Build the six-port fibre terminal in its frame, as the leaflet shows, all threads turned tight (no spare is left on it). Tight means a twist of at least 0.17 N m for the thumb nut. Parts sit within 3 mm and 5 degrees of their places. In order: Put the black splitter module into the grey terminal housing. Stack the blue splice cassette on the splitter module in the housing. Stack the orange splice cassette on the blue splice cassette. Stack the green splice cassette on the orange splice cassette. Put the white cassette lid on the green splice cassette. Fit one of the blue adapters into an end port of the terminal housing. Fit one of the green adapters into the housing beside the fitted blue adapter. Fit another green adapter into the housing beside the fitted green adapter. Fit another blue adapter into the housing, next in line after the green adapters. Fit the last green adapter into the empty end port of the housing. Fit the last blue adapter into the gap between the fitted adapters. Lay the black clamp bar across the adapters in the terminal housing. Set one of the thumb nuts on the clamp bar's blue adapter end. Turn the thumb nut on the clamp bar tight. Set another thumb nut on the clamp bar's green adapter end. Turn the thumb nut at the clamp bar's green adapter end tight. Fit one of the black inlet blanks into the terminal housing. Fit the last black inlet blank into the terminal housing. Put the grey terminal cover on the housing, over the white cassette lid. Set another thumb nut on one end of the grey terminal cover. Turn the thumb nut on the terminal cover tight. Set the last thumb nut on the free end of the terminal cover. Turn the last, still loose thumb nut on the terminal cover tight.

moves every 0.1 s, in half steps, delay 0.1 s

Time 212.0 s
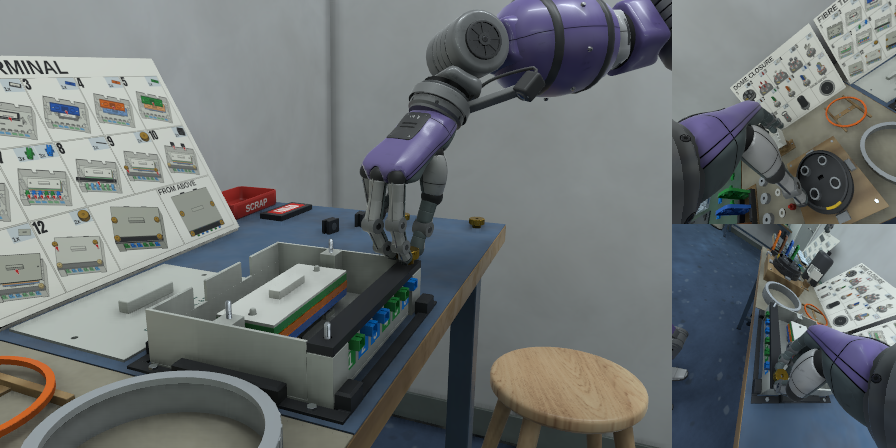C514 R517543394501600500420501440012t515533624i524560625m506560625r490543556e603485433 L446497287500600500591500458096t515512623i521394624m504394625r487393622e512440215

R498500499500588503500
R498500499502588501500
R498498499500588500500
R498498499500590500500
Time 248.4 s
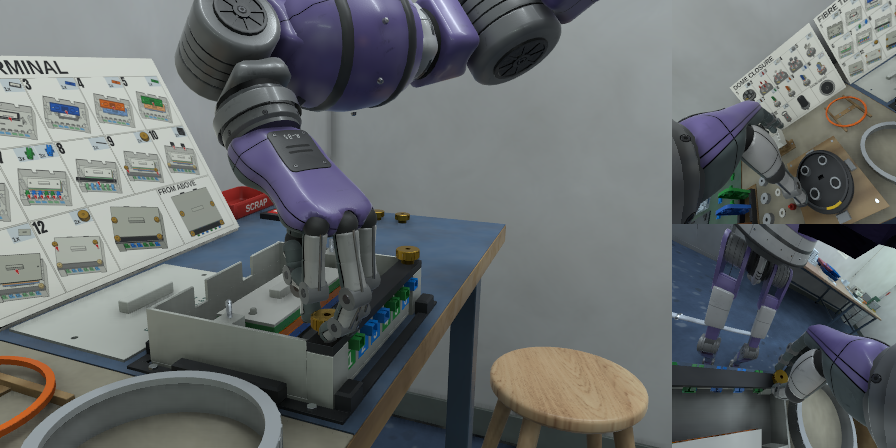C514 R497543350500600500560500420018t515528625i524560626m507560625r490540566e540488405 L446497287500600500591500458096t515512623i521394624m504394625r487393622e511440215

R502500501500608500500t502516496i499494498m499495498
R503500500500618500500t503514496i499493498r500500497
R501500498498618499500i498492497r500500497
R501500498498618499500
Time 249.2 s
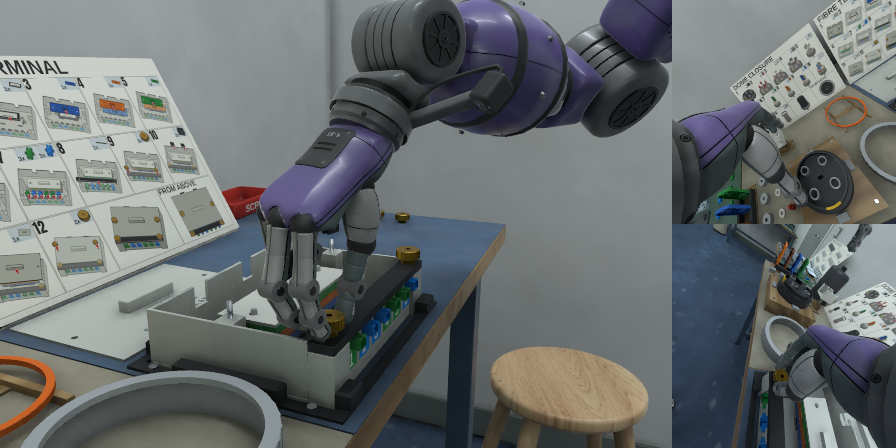C514 R497543351500600500420500440015t514530624i524561625m506560625r490540559e572502413 L446497287500600500591500458096t515512623i521394624m504394625r487393622e511440215

R500498497502616501500
R500498497502618501500t504514496r500501499
R500498497502606501500t502507498i499496499m500498499
R501498496502584501500t499500500i500499500m500501500r500500501
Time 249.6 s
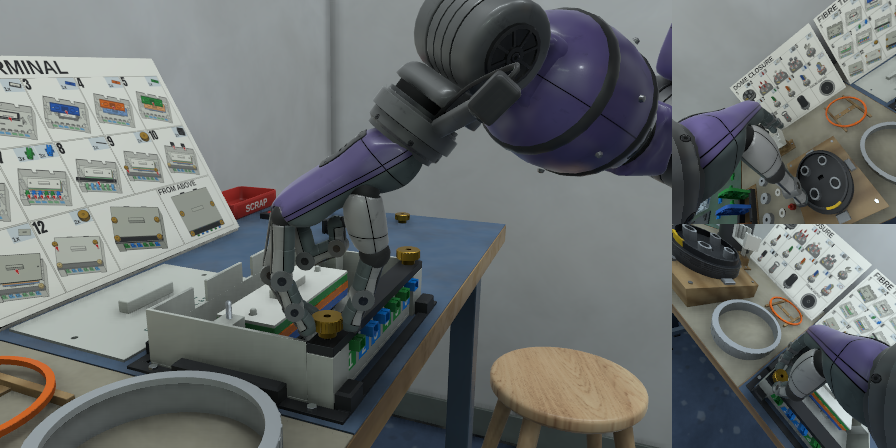C514 R497543351500600499401500517015t515530624i524561625m506560625r490542557e581515392 L446497287500600500591500458096t515512623i521394624m504394625r487393622e511440215

R501498496503546500500t500499500i500501500r500499501
R500500497501502498500t500499500i500502500m500501500
R500500500501454498500t501498500i500502500m500501500e498492556
R500500500500414500500t501497500i500503500m500502500
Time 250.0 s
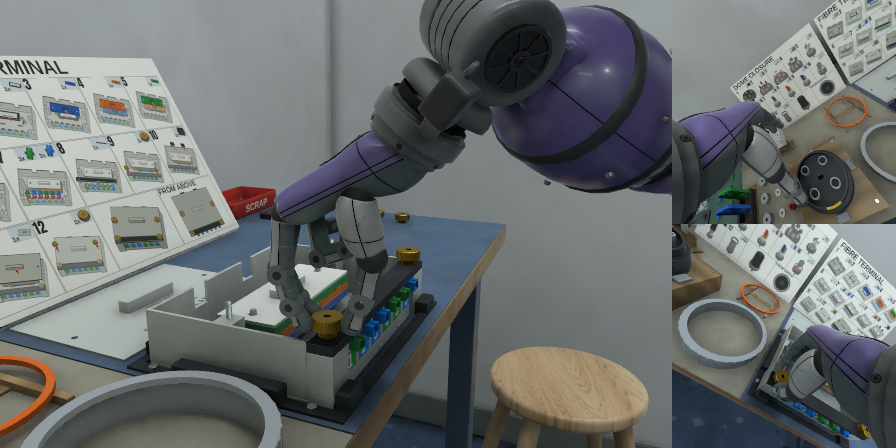C514 R497542350500600500408500538019t514528625i524563626m506562625r490541557e581517379 L446497287500600500591500458096t515512623i521394624m504394625r487393622e511440215

R502500501500390500500t501496500i500505500m500506500r500499503
R500500500500382500500t500499500r500499506
R500500500498382499500r500499506
R500500500498380499500m501501500r500500505
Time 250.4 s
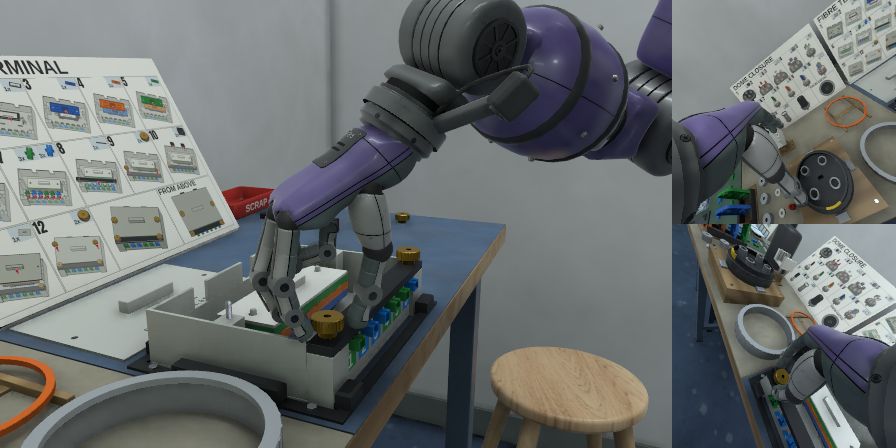C514 R497543350500600501406500465028t515525625i524568626m506568625r490540562e579511401 L446497287500600500591500458096t515512623i521394624m504394625r487393622e511440215

R500498503497380500500
R499498504496382499500
R499498502497382497500
R498498499498382499500
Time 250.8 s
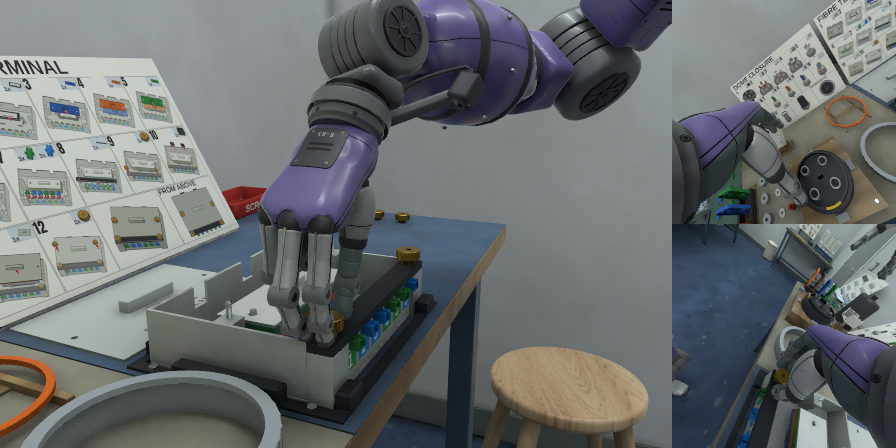C514 R497543351500600501463500407027t515526625i524568626m507568625r490540565e565498417 L446497287500600500591500458096t515512623i521394624m504394625r487393622e511440215

R498498499498382499500t500506500i500494500m500495500
R498500499498382499500
R498498499498392499500t500506500i500494500m500495500
R500498497498414499500t500501500i500494500m500495500
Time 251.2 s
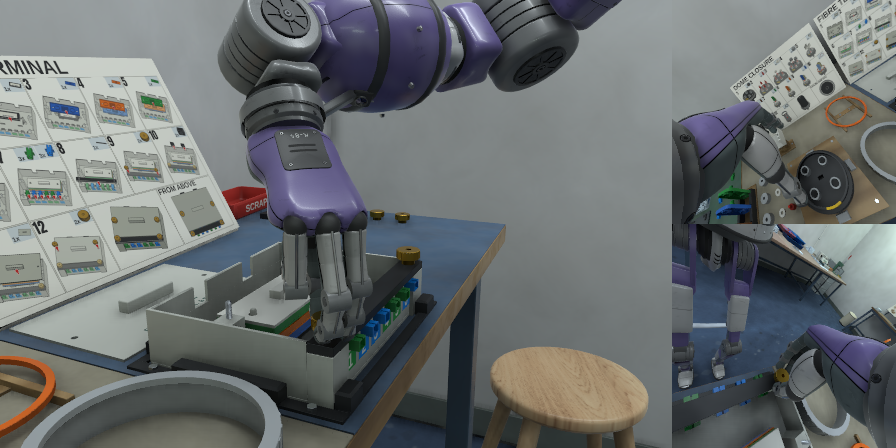C514 R497543351499600500542500409019t515530625i524563626m507564625r490540566e547490412 L446497287500600500591500458096t515512623i521394624m504394625r487393622e511440215

R500498500501446498500i500498500m500495500
R500500500501474498500t500505498i499496498m500499499
Rt501512497i499495498m500499499r500500498
Ri499494498m500498498r500500497
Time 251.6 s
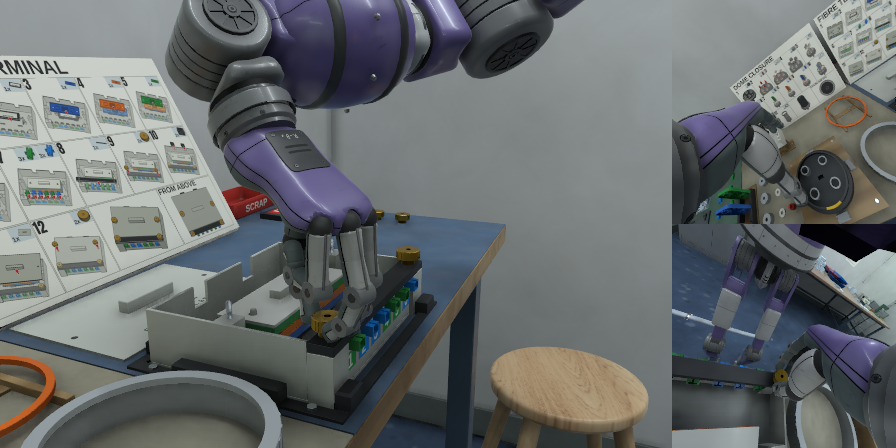C514 R497543350500600499569500428016t515530625i524562626m507561625r490540565e538487405 L446497287500600500591500458096t515512623i521394624m504394625r487393622e511440215

Rr500500497
R501498498500510500500i499493498m499497498r500500497
R503500500500524500500r500500497
R502500501500552500500t500511497m500497499r500500497
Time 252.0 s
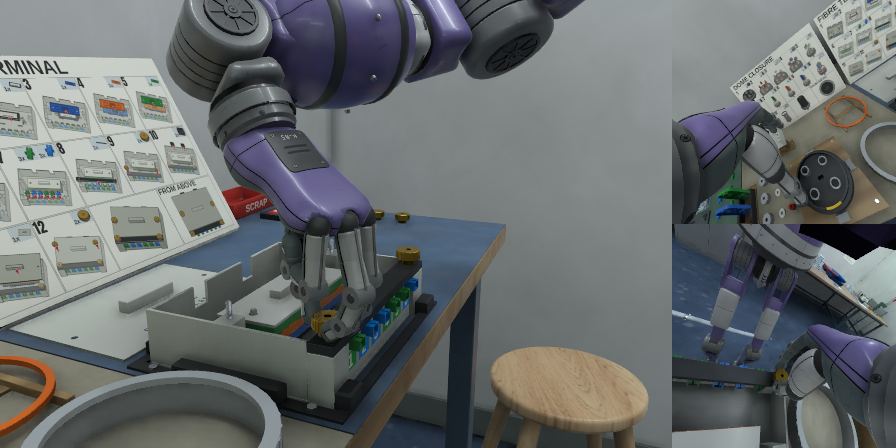C514 R497543350500600500566500425015t515531625i525562626m506561625r490540561e538487405 L446497287500600500591500458096t515512623i521394624m504394625r487393622e511440215

R500500500500586500500t501511497r500501497
R500500500500610500500t502511497r500501497
R500500500500616500500t503512497i498493498m500496499
R500500500500616500500t504513496i498492497m500495498r500501498
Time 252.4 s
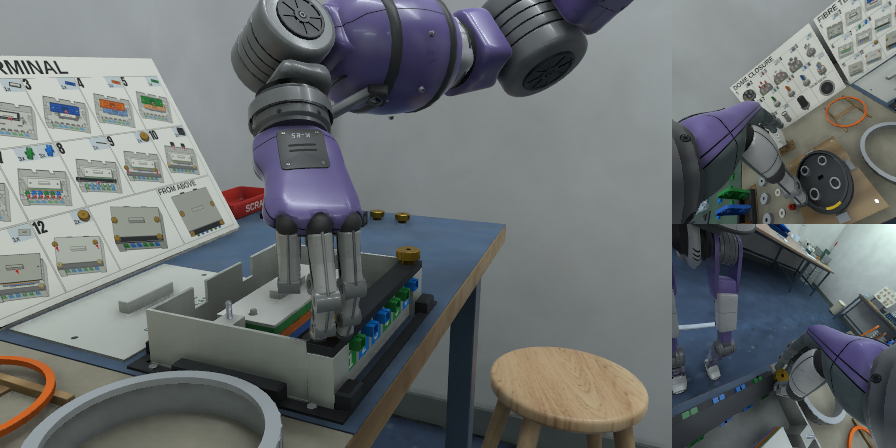C514 R497543351500600500510500401015t513532624i525561626m506562625r490541557e550492413 L446497287500600500591500458096t515512623i521394624m504394625r487393622e512440215

R501500498500616500500
R501500498499618502500r500502499
R501500498499616502500
R501500498500618500500e569566432
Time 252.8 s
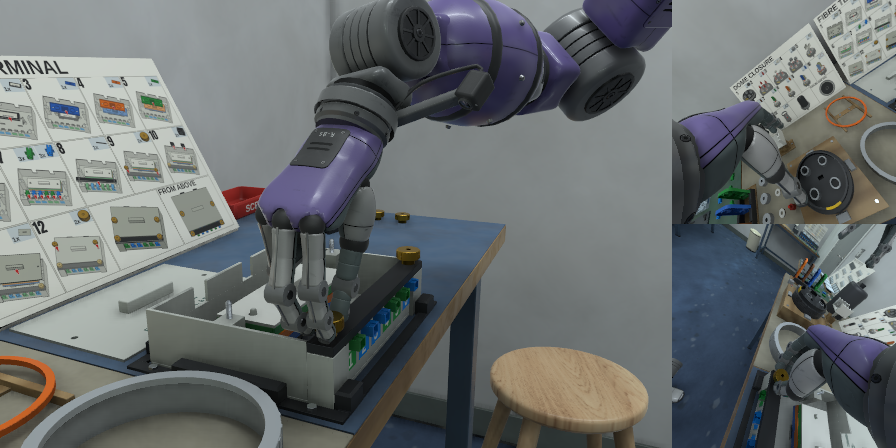C514 R497543351500600500435500424015t514531624i524561625m507561625r490543556e567498417 L446497287500600500591500458096t515512623i521394624m504394625r487393622e512440215

R500500497500620500500
R500500497502620501500
R498500499502620501500
R498500499503608500500t502507498i499496499m500498499
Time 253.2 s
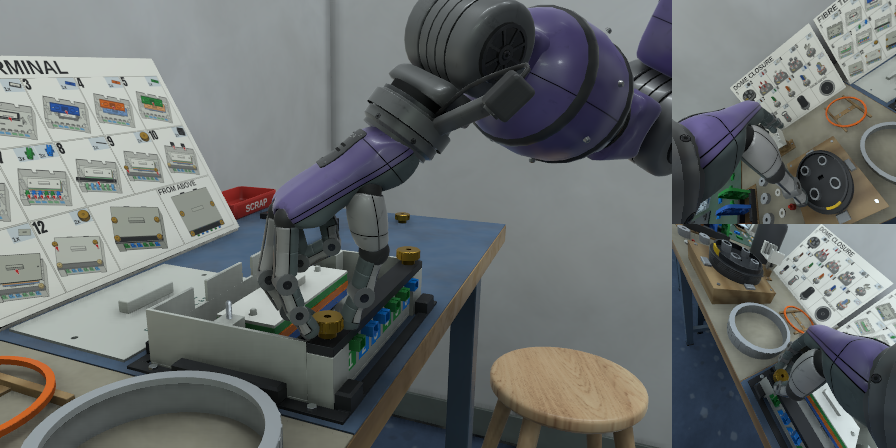C514 R497543351500600499400500497015t514531624i524561625m507561625r490543556e579511400 L446497287500600500591500458096t515512623i521394624m504394625r487393622e511440215

R500500497503584500500t500501500i500500501m500500501
R501500498503546500500t500499500i500501500m500501500
R501500498501500498500t501499500i500502500m500502500e493498502
R500502500501454498500t501498500i500502499m500502499e496490556
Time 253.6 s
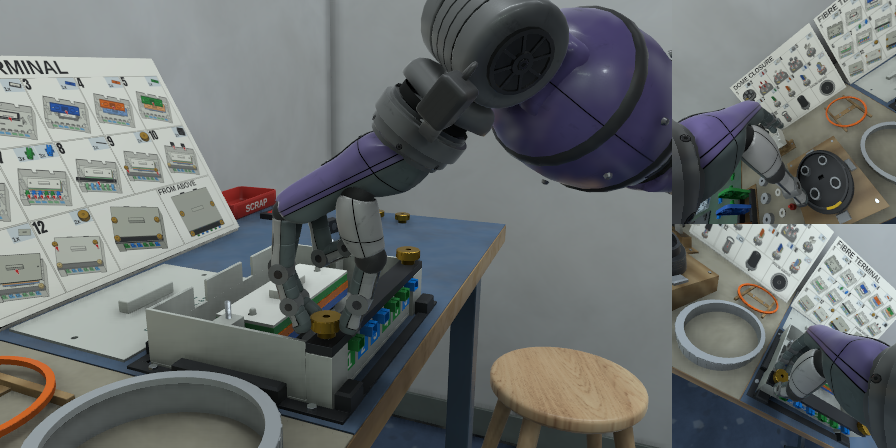C514 R497542350499600499410500544018t513530625i525563626m507563625r490543556e580517380 L446497287500600500591500458096t515512623i521394624m504394625r487393622e511440215

R500502500501416498500t501497500i500503500m500502500
R500502500501392498500t500496500i500504500m500504500r500498504
R500500500500382500500t501497500r500497506e473444628
R502500501498380499500i499502500r500497507
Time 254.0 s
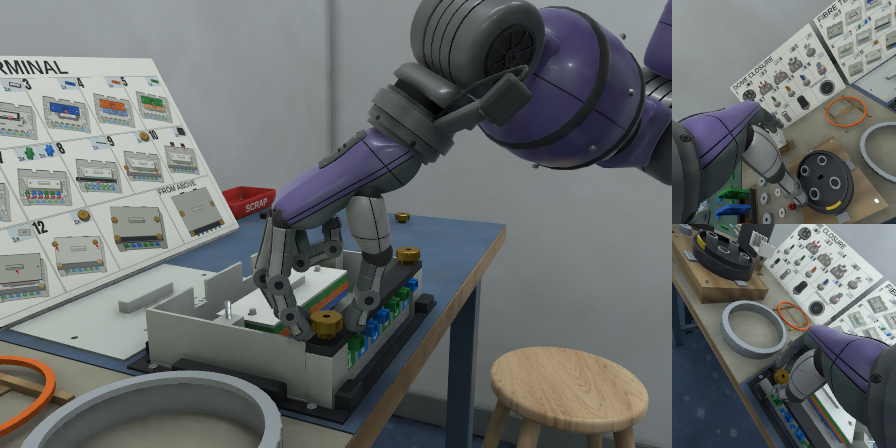C514 R497543350500600501401500485025t514526625i525567626m507566625r490542558e579513396 L446497287500600500591500458096t515512623i521394624m504394625r487393622e511440215

R502500501498380499500r500499506
R500500500497382497500
R499498502497382497500e423440538
R497498503498380499500r500500501
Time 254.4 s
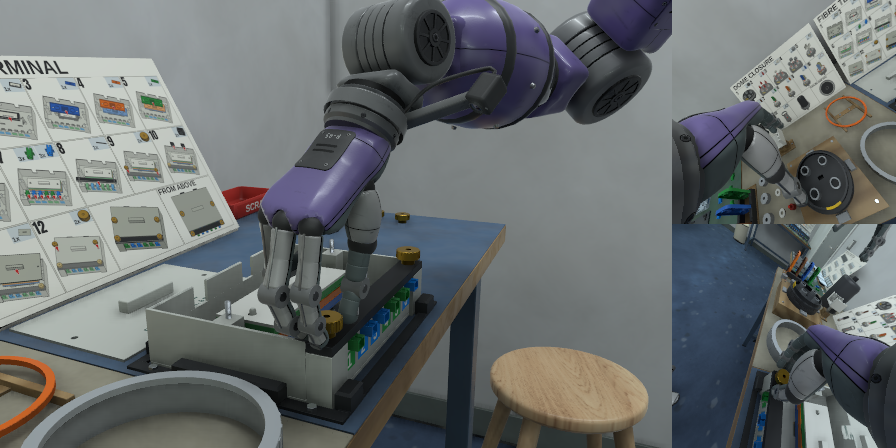C514 R497543350500600501444501417028t515525624i524568626m507568625r490540565e568499416 L446497287500600500591500458096t515512623i521394624m504394625r487393622e511440215

R498498499498380499500
R498498499498380499500t500506500i500494500m500496501
R498498499498380499500
R498498499498392499500t500505500i500494500m500495500
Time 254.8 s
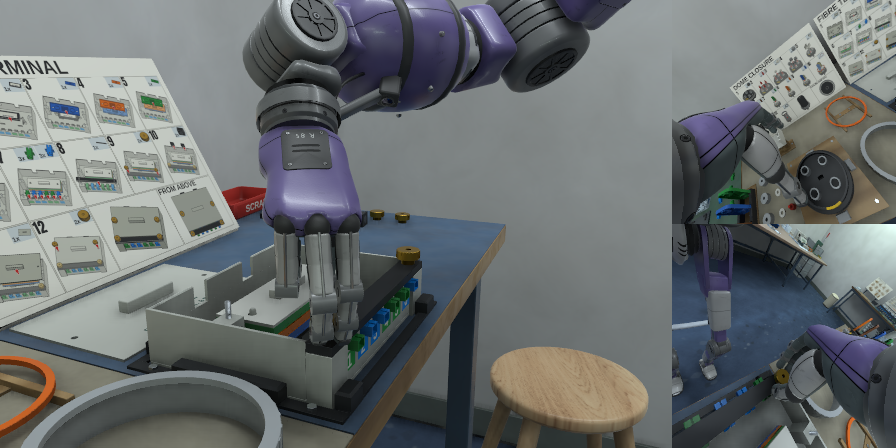C514 R497543351499600501524501403022t515528625i524565626m507566626r490540566e551490415 L446497287500600500591500458096t515512623i521394624m504394625r487393622e511440215

R500498497500418497500i500494500m500494500
R501498498500454497500t500501499i500498499m500499499
R502500501501500498500t500506498i499497498m499498498
R502500501500544500500t500512497i499496498m499497498r500500497
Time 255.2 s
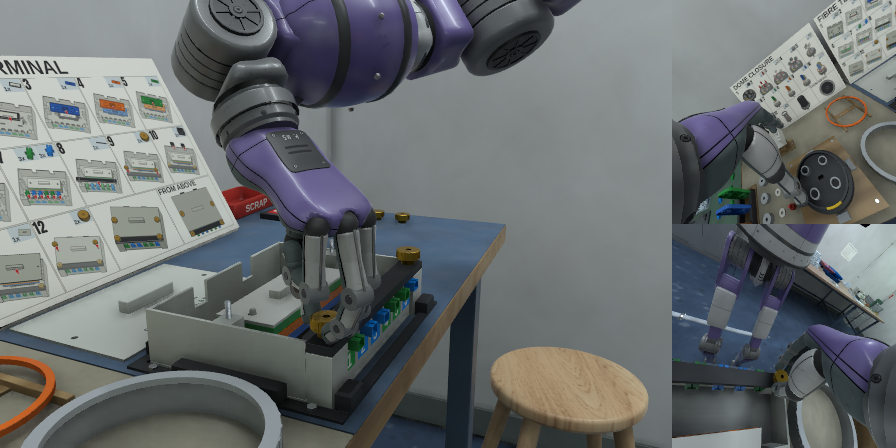C514 R497543350500600500565500424018t516529625i524561626m507562626r490540566e538486406 L446497287500600500591500458096t515512623i521394624m504394625r487393622e511440215

R500500500500584500500t501515496i499494498m500494498
R500500500500608500500t501509498i499496499m500496499r500500497
R501500498500616500500t502510498i499495499r500500497
R501500498500616500500t502511497m500495498
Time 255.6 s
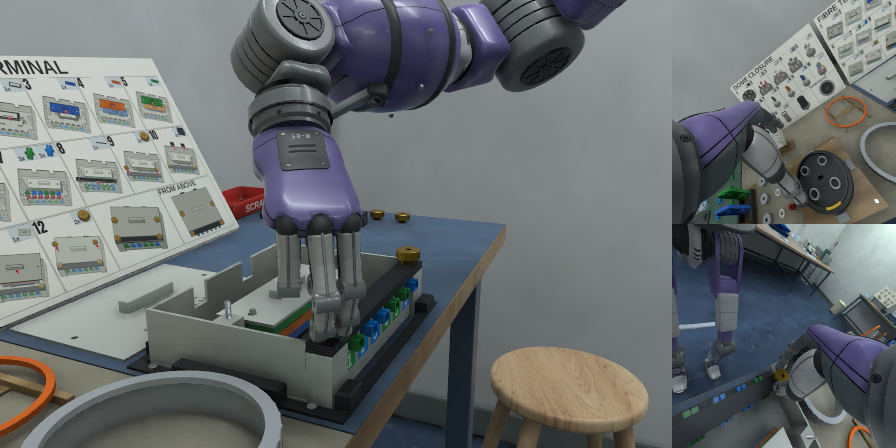C514 R497543351500600501510501401015t514531624i524561625m506562625r490540562e549490414 L446497287500600500591500458096t515512623i521394624m504394625r487393622e512440215

R500500500499616502500t502512496i499494498m500494497r500500497
R500500500499620502500m500494498r500501497
R501500498499620502500
R501500498500618500500r500501498
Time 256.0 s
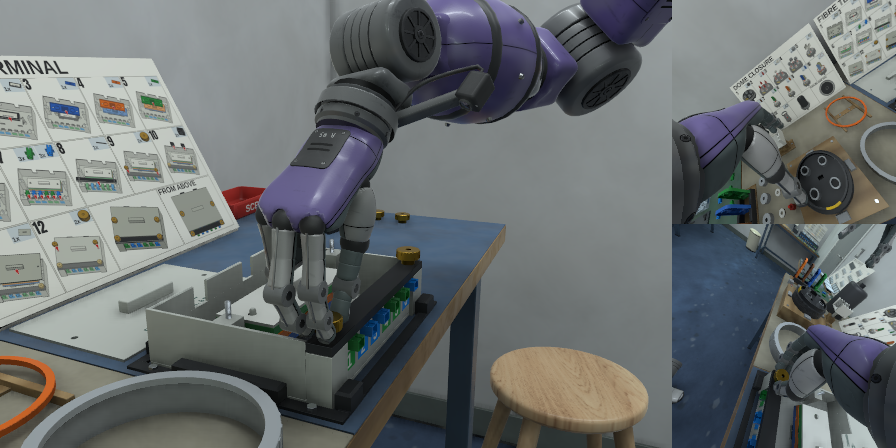C514 R497543350500600500434500425015t515532624i524561625m506562625r490541558e566497418 L446497287500600500591500458096t515512623i521394624m504394625r487393622e512440215

R498500499502616501500
R498500499502616501500
R500500500502618501500t503512497r500501499
R500498500503610500500t501506499i499497499m500497499
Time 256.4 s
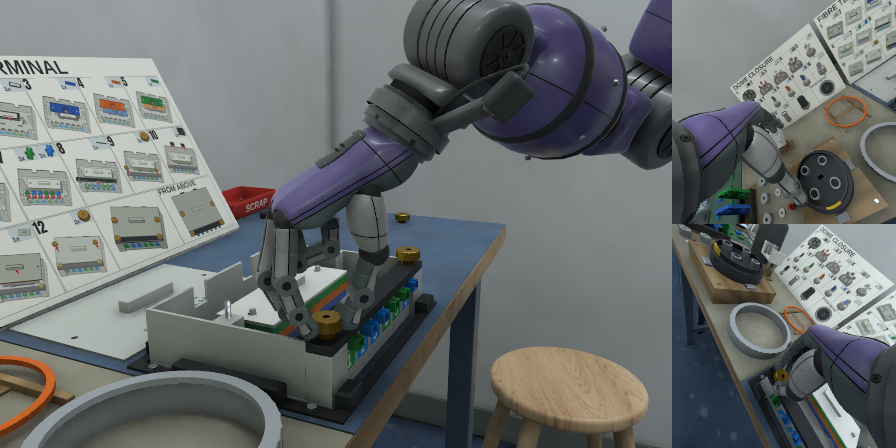C514 R497543350500600499400500497015t515532624i524561625m506562625r490541557e577510403 L446497287500600500591500458096t515512623i521394624m504394625r487393622e511440215

R501498498503584500500t499500500i500499500m500501500r500500501
R501500498503544500500t499499500i500501500r500499501
R500500500503502500500t500499500i500502500m500501500
R500500500501456498500t501498500i500502500m500502500e497488554
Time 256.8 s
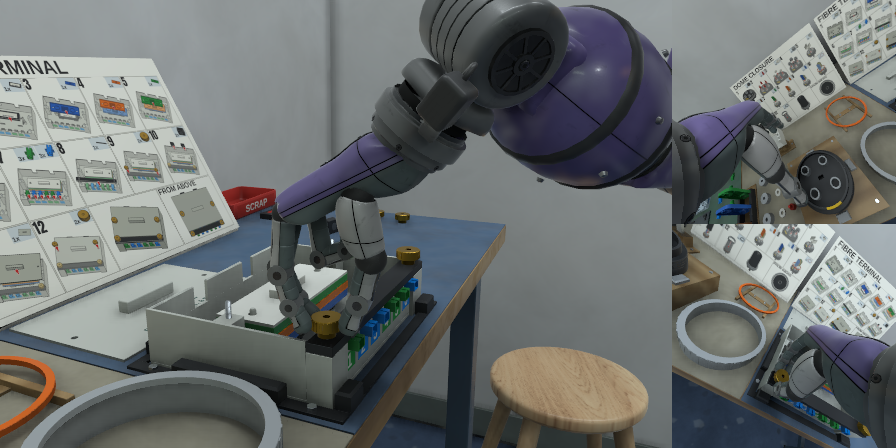C514 R497543350499600499410500543018t514530624i524562625m506563626r490541557e579516383 L446497287500600500591500458096t515512623i521394624m504394625r487393622e511440215

R500500500501414498500t501497500i500503500m500503500
R502500501500390500500t500497500i500503500m500504500
R502500501498382499500t500498500i500504500r500499502
R502500501498382499500r500499505
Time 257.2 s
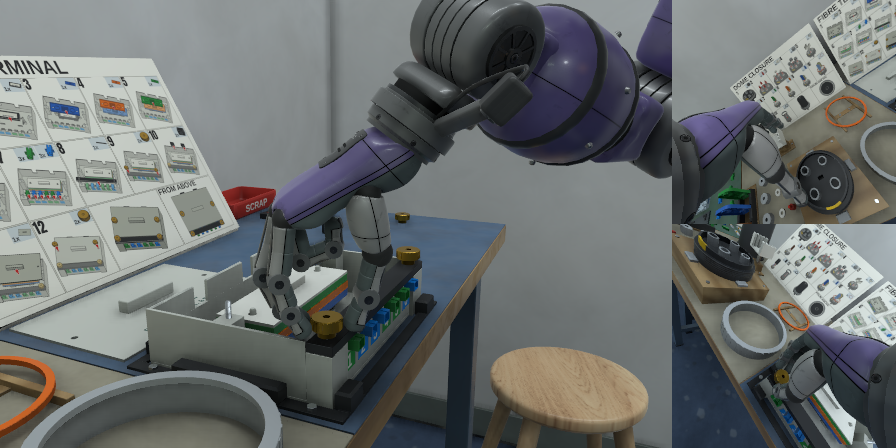C514 R497543350500600501401500484025t514527624i524566625m506567626r490541557e578512399 L446497287500600500591500458096t515512623i521394624m504394625r487393622e512440215

R499500502498384499500r500499506
R499500502498380499500r500500505
R499498502497380500500t501499500r500500503
R499498502496382499500r500500502
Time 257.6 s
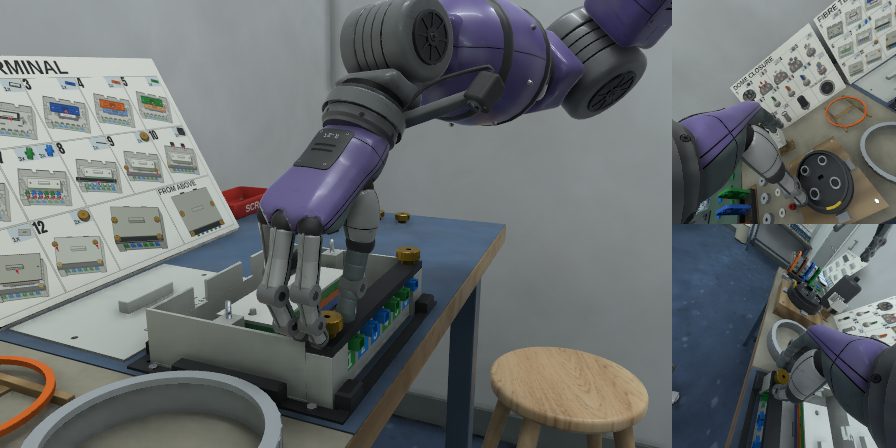C514 R497543350500600501445501417027t514526624i524568625m506568626r490540564e567498417 L446497287500600500591500458096t515512623i521394624m504394625r487393622e511440215

R499498502497382497500i499500500
R498498499498382499500t500505500i499495500m500494500r500500501
R500498497498380499500
R500498497498392499500t500505500i500495500m500494499
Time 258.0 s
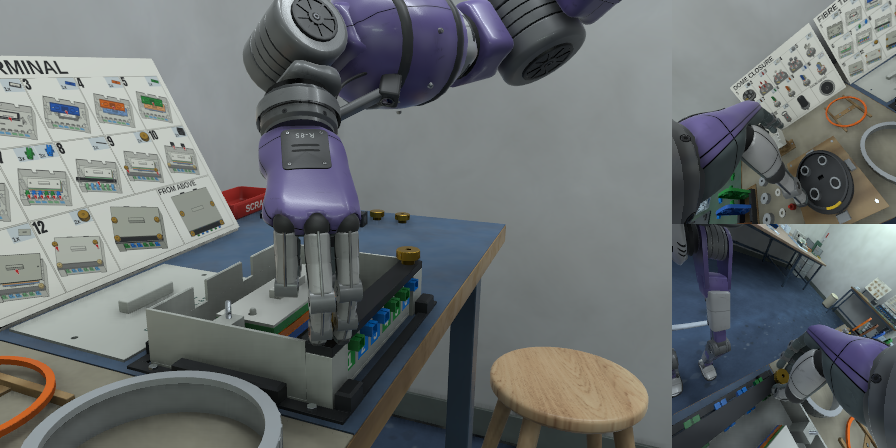C514 R497543351499600500524500403022t515528624i523565626m506565626r490540566e550489416 L446497287500600500591500458096t515512623i521394624m504394625r487393622e511440215

R498498499500418497500t500504500i500495500m500494499
R501498498501448498500t500499500i500495500m500499500
R500498500500474500500t499502499i500499499m500499499
R500500500500492500500t499508498i500498499m500497498r500500499
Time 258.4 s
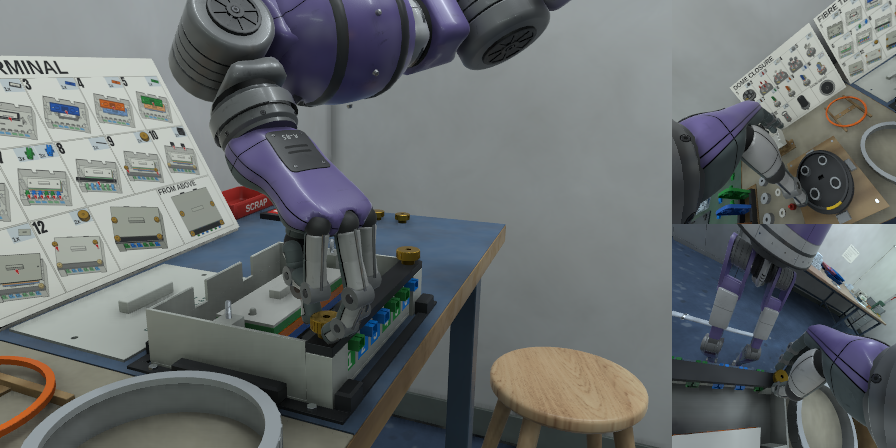C514 R497543350500600500568500427018t516529625i524561626m506562626r490540566e537485406 L446497287500600500591500458096t515512623i521394624m504394625r487393622e511440215

R500500500t500512497i499497499m500495498r500500497
Ri499496499
R500500500500508500500t500510497r500500497
R500500500500524500500r500500497
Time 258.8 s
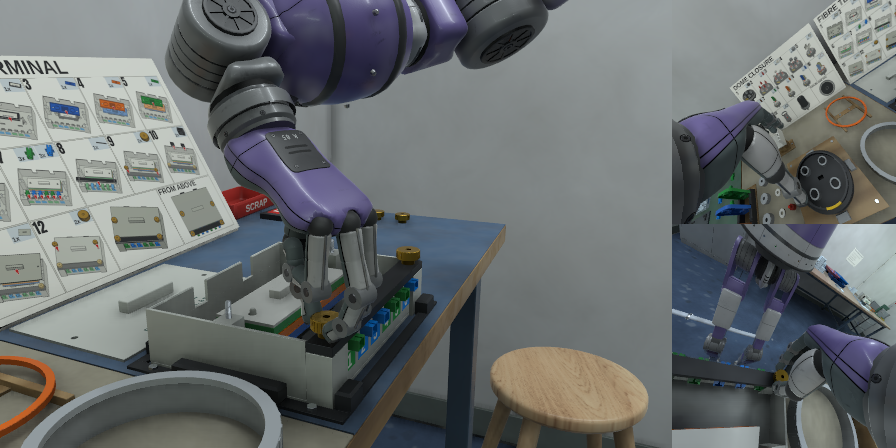C514 R497543350500600500569500428016t516530624i523561625m507562625r490540563e537484406 L446497287500600500591500458096t515512623i521394624m504394625r487393622e511440215

R500500500500552500500r500500497
R500500500500586500500r500500497
R500500500500610500500
R502500501500616500500m499494498r500501497
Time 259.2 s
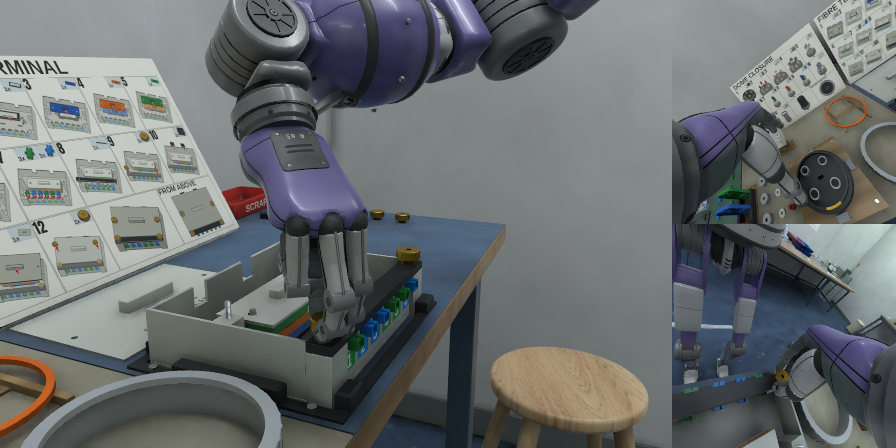C514 R497543350500600500531500405016t515531624i523561625m507562626r490540559e544487412 L446497287500600500591500458096t515512623i521394624m504394625r487393622e511440215

R502500501500618500500t501511497i499496498m499493497
R500502500500616500500t502512497i499495498
R500502500499618502500m500492497r500501499
R501500498500616503500t502512497
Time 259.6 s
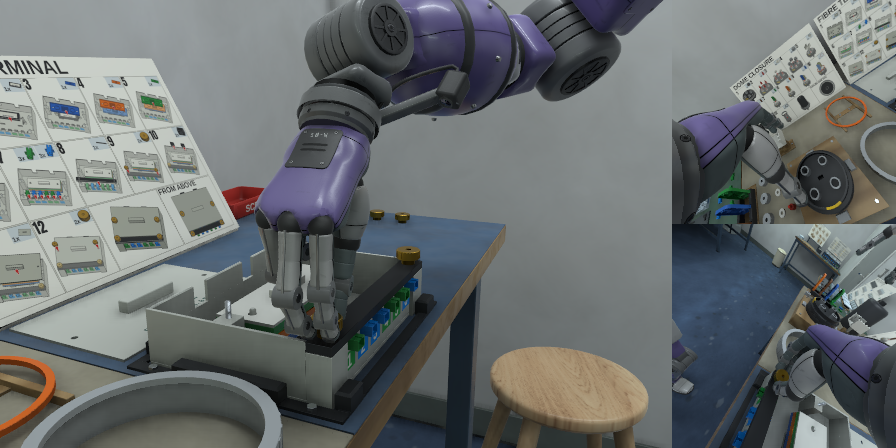C514 R497543350501600500451501413015t515531624i523561625m506562625r490541557e561493420 L446497287500600500591500458096t515512623i521394624m504394625r487393622e512440215

R501500498502616501500r500502499
R501500498502620501500
R500500500502620501500
R500500500502620501500
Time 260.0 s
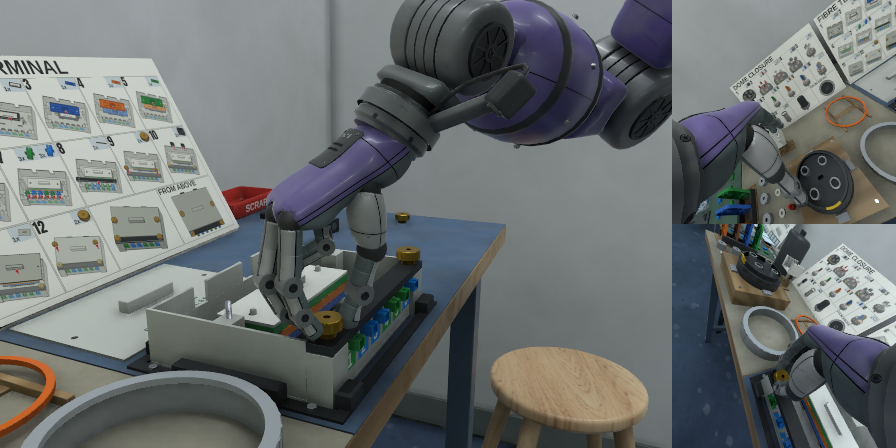C514 R497543350500600499403500477015t515531624i523561625m506562626r490543556e574505410 L446497287500600500591500458096t515512623i521394624m504394625r487393622e511440215

R500500500503608500500t501506498i500497499m500496498
R501500498503586500500t499500500i499500500m500501500
R501500498503544500500t500499500i500501500m500501500
R500500500503500500500t500499500i500502500m500501500
